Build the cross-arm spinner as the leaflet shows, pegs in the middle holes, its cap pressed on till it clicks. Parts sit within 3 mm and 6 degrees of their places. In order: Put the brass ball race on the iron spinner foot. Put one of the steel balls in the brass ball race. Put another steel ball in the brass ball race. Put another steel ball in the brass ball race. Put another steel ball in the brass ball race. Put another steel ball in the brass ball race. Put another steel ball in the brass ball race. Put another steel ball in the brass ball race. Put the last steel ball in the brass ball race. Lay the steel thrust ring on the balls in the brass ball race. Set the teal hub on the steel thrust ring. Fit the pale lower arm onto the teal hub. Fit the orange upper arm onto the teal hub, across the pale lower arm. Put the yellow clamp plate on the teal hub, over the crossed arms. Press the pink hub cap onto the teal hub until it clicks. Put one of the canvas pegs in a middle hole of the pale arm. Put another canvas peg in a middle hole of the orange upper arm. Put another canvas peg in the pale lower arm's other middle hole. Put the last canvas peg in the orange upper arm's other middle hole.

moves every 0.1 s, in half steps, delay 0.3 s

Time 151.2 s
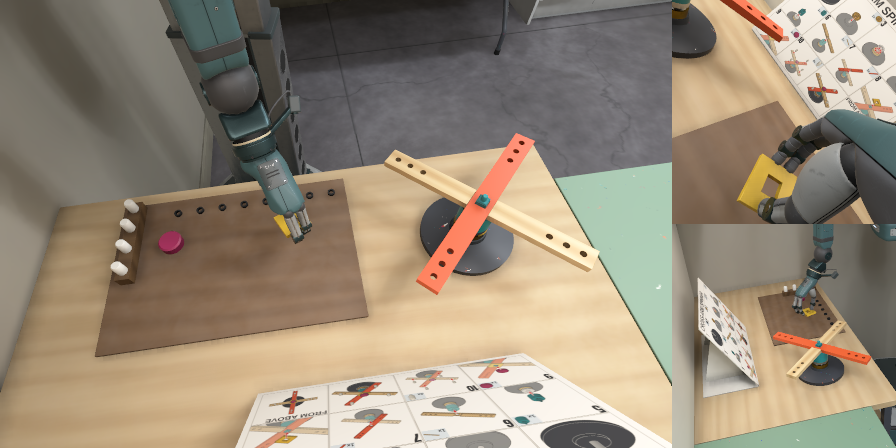C559 R473631333497600505546505411036t513522624i524572625m507575624e450491368

R609470500502482501500
R609470500502482501500
R609470500502484501500
R611472501502484501500t506526492
R609472500502484501500
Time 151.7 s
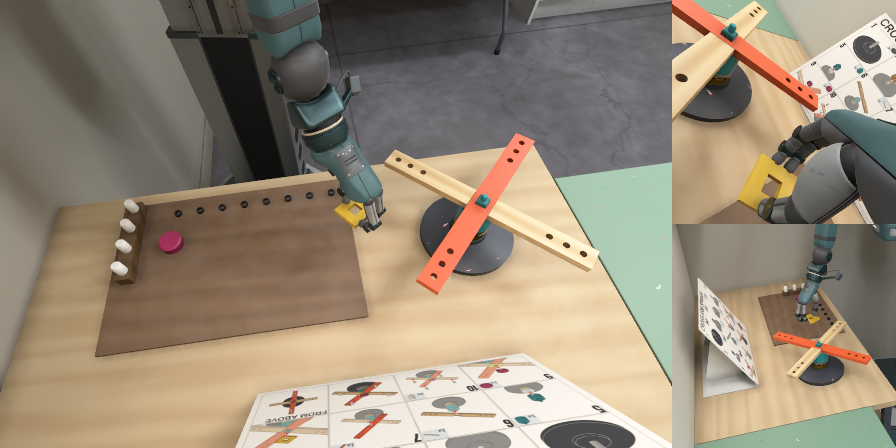C559 R501623333495600506561508421036t513522624i524572625m507575624e461488376

R609472500502486501500
R608474502500488500500
R607480501500488500500
R602486501500488500500
R585494502500490500500
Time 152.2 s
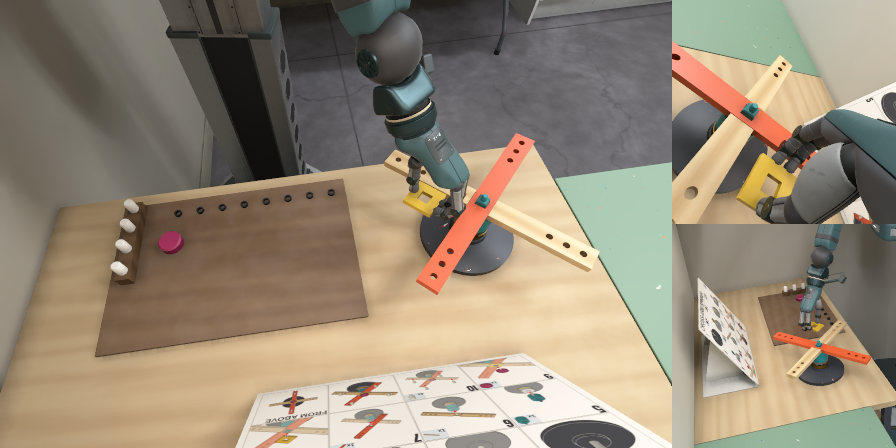C559 R530616333492599508571511431036t515522624i524572625m507574624e471490383

R562498502
R534500502499496497500
hold
hold
hold
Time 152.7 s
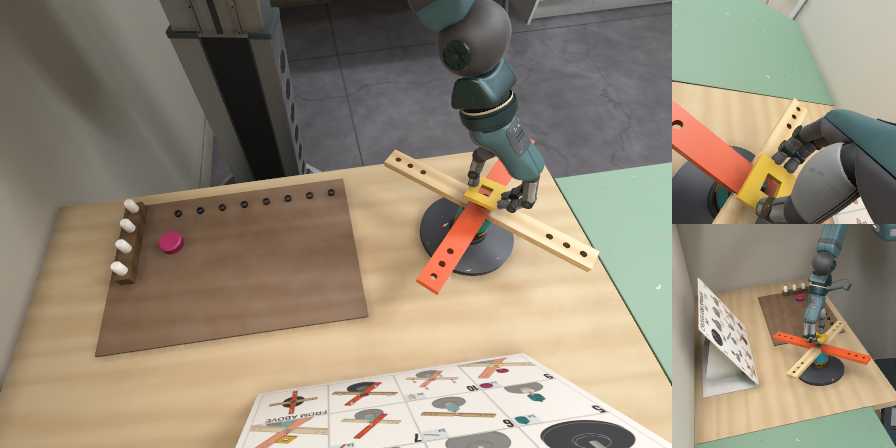C559 R551614333491599508577512437036t515522624i524572625m507574624e479500386

R498504499503504499500
R498508499506506501500
R497510498506508501500
R497512498506506501500
R496514500
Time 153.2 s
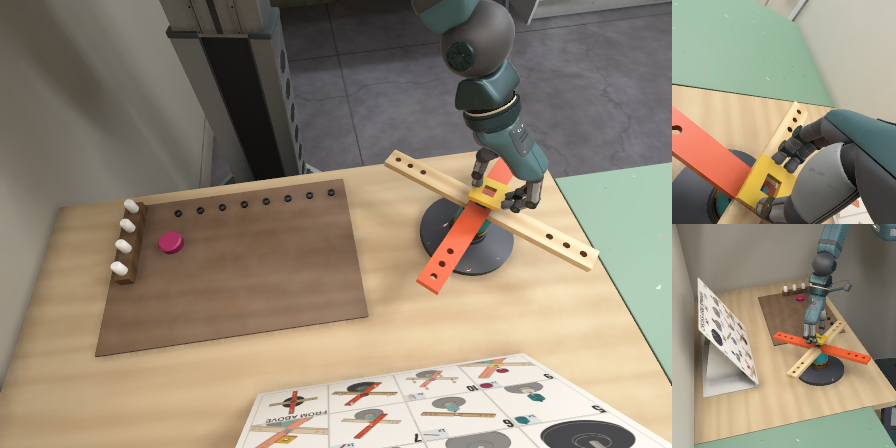C559 R552615333492599508576512436036t515522624i524572625m507574624e479501386

R498512499500502500500
R500510500
R500510500
R500508500500500500500
R500508500
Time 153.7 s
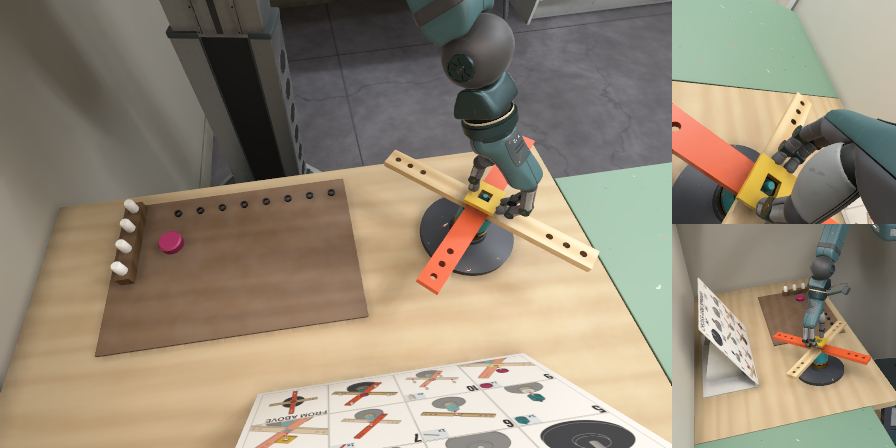C559 R551618333491599512574514434036t515522624i524572625m507574624e480504385

R500508500
R500508500
Rt504527492m499492499
hold
hold
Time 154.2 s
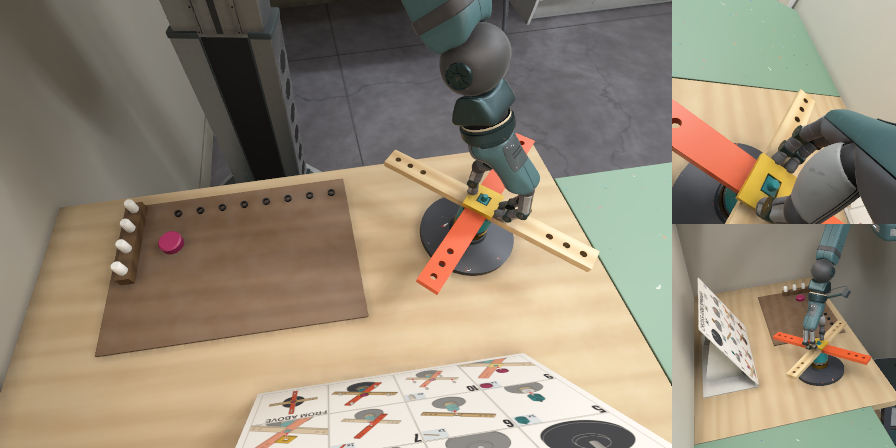C559 R551620332491599512574514434036t515522624i524572625m507574624e480506385

Rt502514497i499493499m500496499
Rt501500500i501500500m500500499
Rt500498500i500502500m500502500
Rt500496500i500505500m500505500
Rt500488499i500512500m500511500
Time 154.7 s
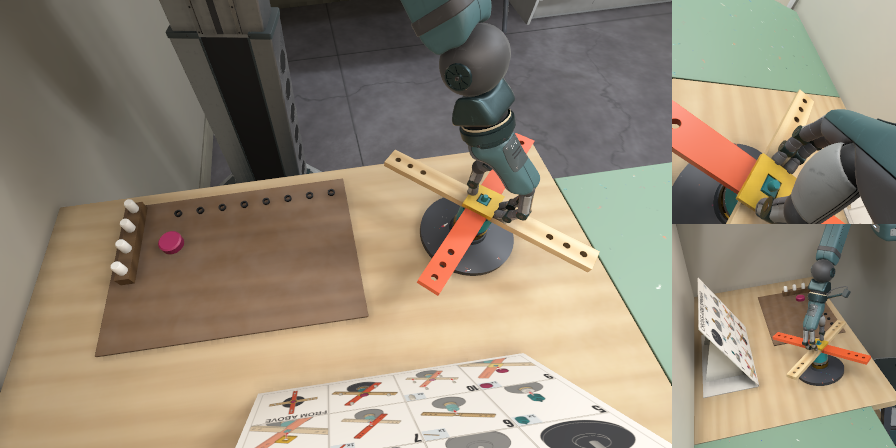C559 R551620332491599511574514434037t515521624i524572625m506574625e480507385

Rt500484499i499516500m500515500
Rt500488500i499517500m500515501
Rt500496501i499513500m500512501
Rt500501501m500509501
Ri500501500
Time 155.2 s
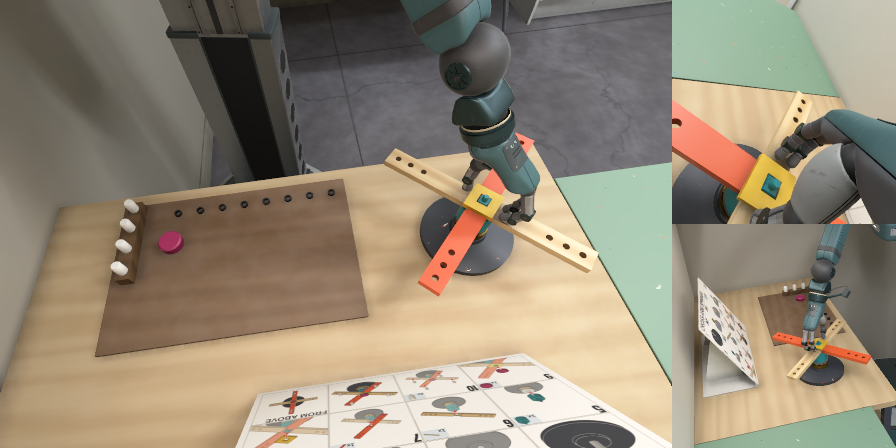C559 R551620332491599511574514434061t515509624i524584625m506586624e480507385

Ri500494500
R499504502i500492501m500503501
Rm500502501
Ri500497500m500501501
Rm500500501
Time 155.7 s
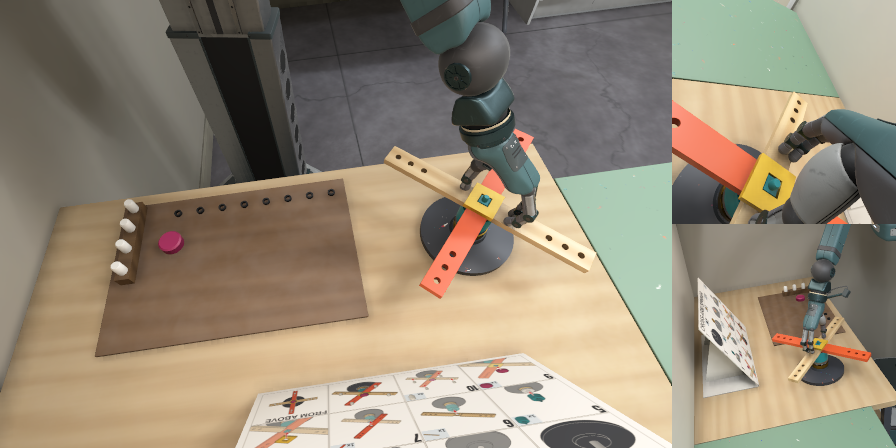C559 R551620332492599511574514434069t515508625i523590625m506593625e480506385

hold
Rm500499501
Rm500498500
hold
Rm500497500
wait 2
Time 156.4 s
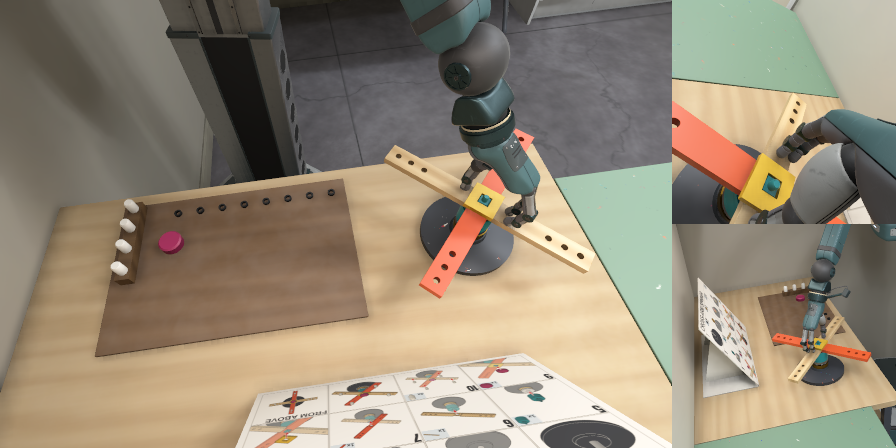C559 R551620332492599511574513434066t515508625i523585625m506592626e480506385

Rm500497500
hold
hold
Rm500497501
hold
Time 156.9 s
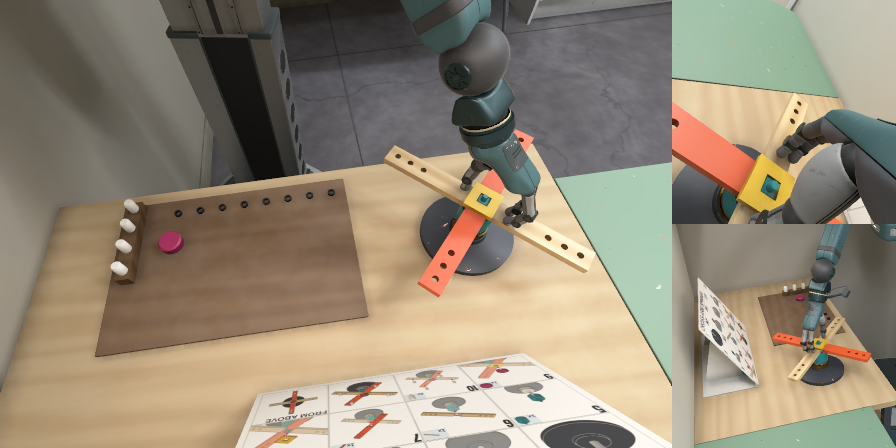C559 R551620332492599511574513434065t515508625i523585625m506591625e480506385

hold
Rm500497500
Rm500497500
hold
hold
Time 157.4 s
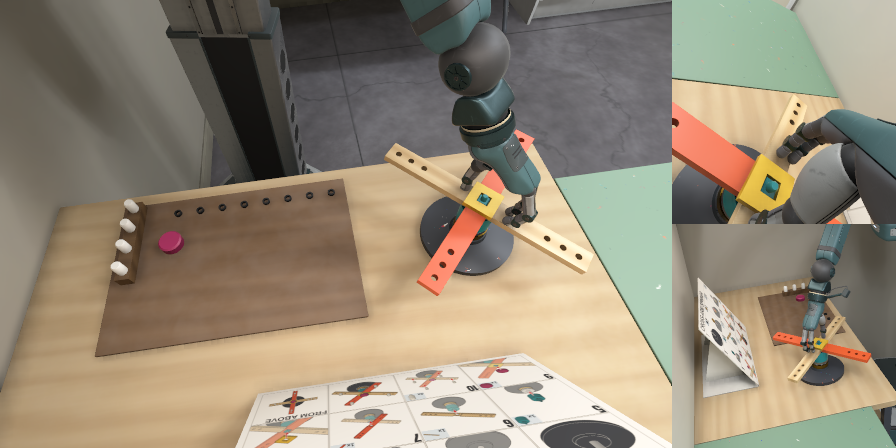C559 R551620332492599511574513434065t515508625i523585625m506590626e480506385

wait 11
Rm501497500
hold
hold
hold
Rm500498501
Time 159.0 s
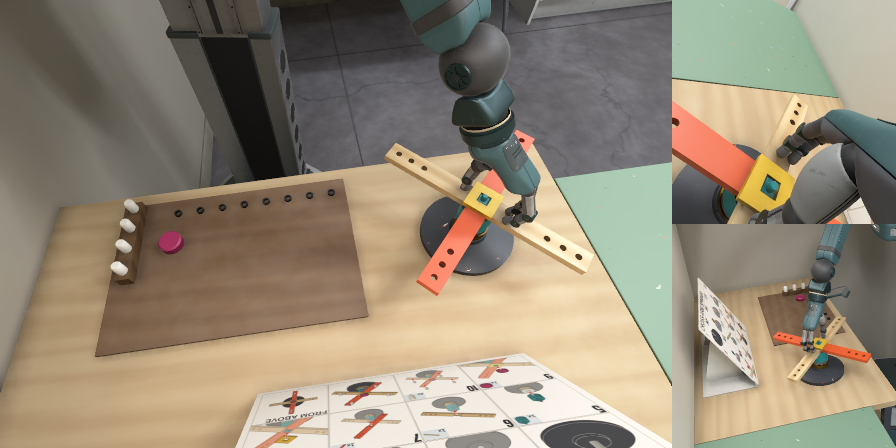C559 R551620332492599511574514434064t515508625i523585625m507589625e480506385

Rm500499501
Rm499499501
R496494502
R493476503
R478470501502502501500t500502500i501498500m500495500
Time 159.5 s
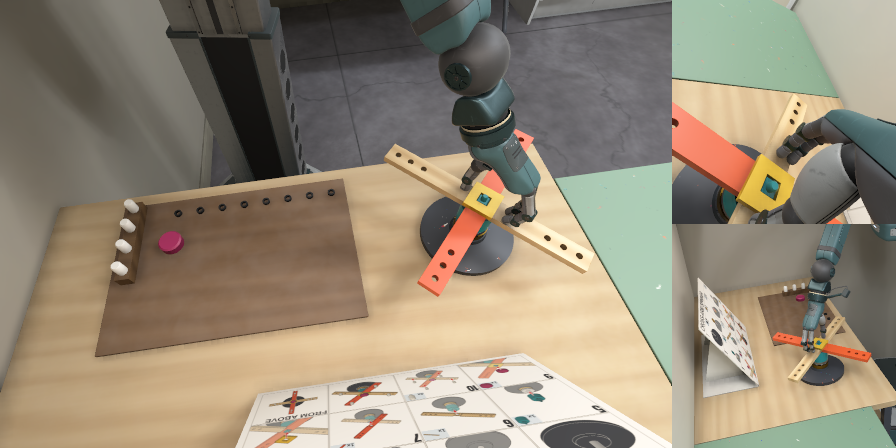C559 R551620332492599511574513434064t515508625i523585625m507589625e480506385

R457482502500504500500i500498500m500498499
R430498500498508499500t501510499i500494500m500495499
R407506500498510499500t500502499i500498500m500498499
R391508500498512499500t501511499i500494500m500492499
R385510501497512498500t500496500i500502500m500500501
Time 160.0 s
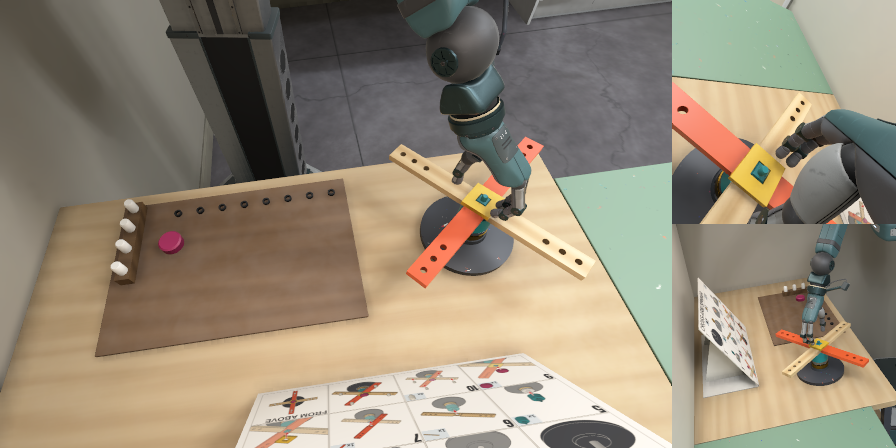C559 R545616333492599511572514432060t515509625i524584625m506585625e478500385

R384510498497514498500
R384510498498516499500i500504500m500503500
R383510497498516499500
R382510499497516501500
R382510499497518501500m500501500
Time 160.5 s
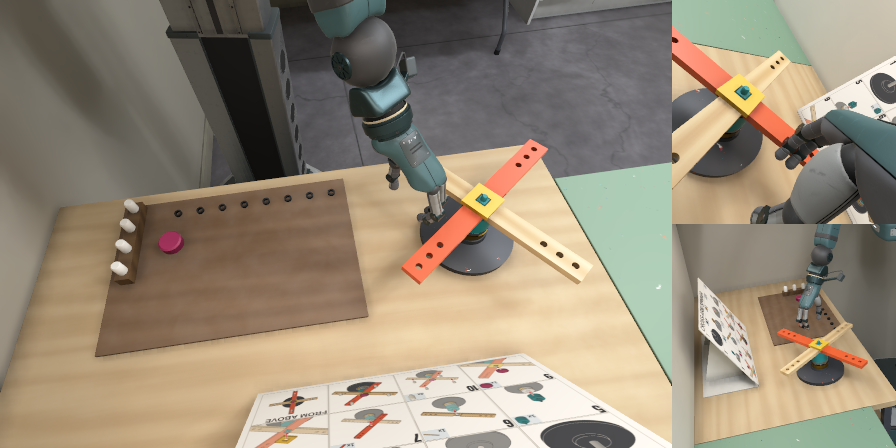C559 R517618332495599509564510424055t515512624i524582625m506583626e468488382

R383512497497518501500
R383512497496520500500
R382510499496522500500
R380510498497524501500
R380510498497524501500
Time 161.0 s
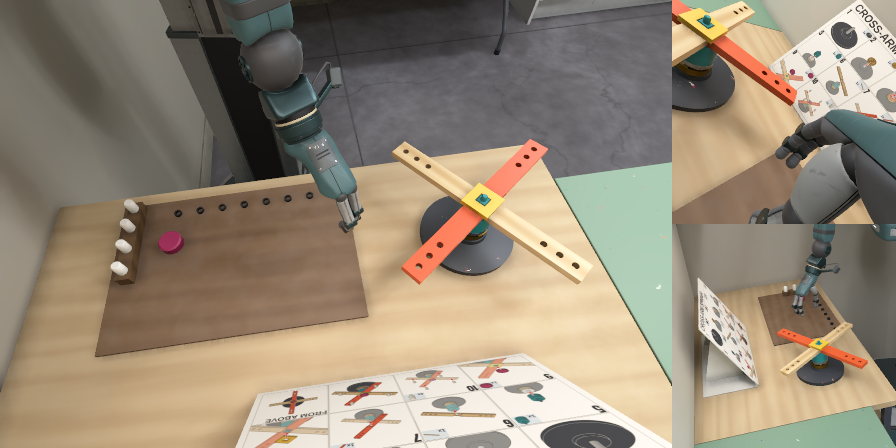C559 R487621332498600507551507415058t515510624i524583625m506583625e456483376

R380512498497524501500
R380512498497526501500
R380512498496528500500
R380510498496528500500
R382512499497528501500
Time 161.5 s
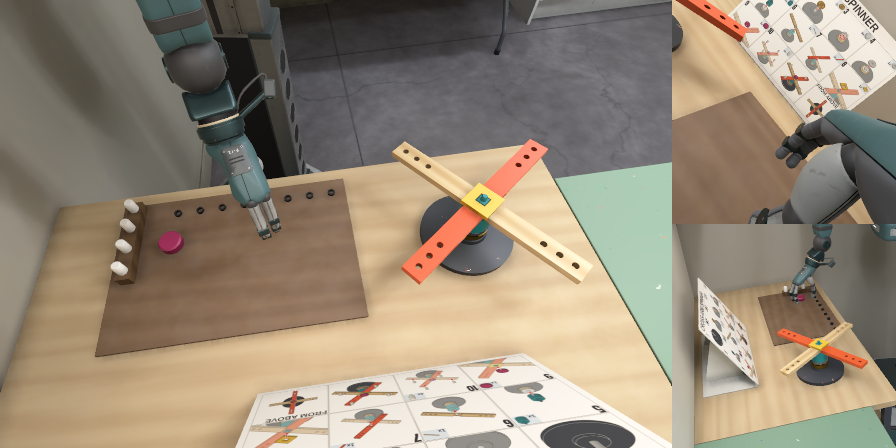C559 R457623332500600504532504405058t515510624i524583625m506584625e442482369

R382518499496528502500
R383530500496528502500
R391540500499526502500
R407544500499524502500
R428540499499518502500
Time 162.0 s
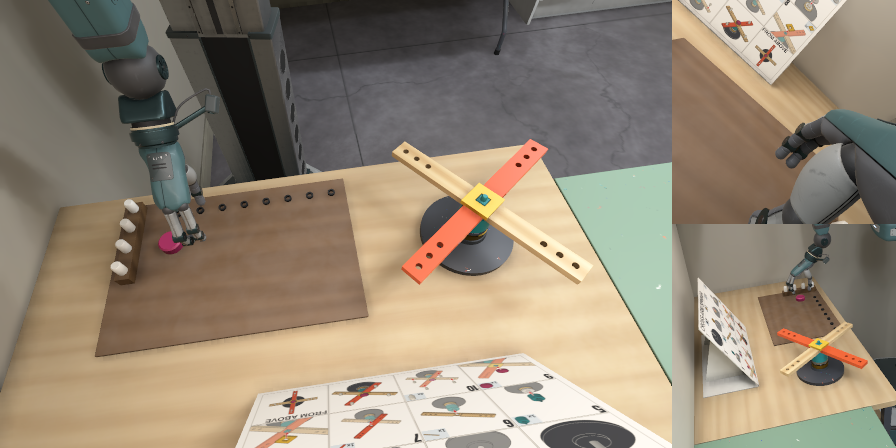C559 R428627332501600501507501400058t515510624i524583625m506584625e424485363

R455530501499510502500
R477514500
R493504500500502500500
hold
hold
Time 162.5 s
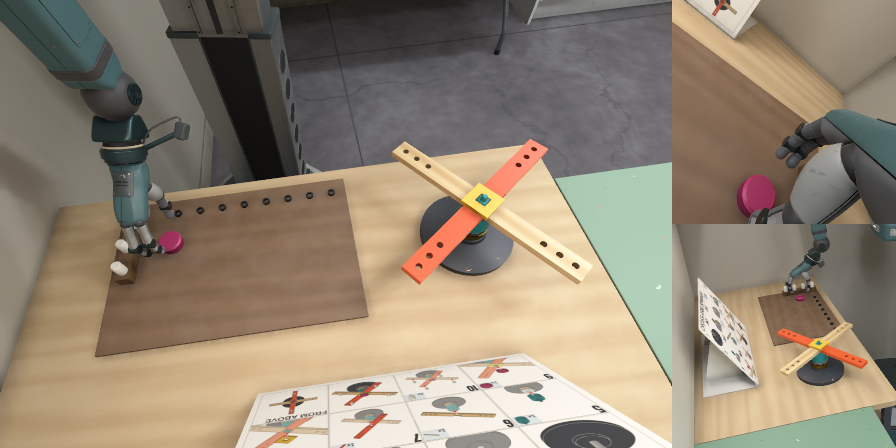C559 R410637332500600500491500400058t515510624i524583625m506584625e409495358

R498522499
R500542500
R500544500
R499532502
R499516502
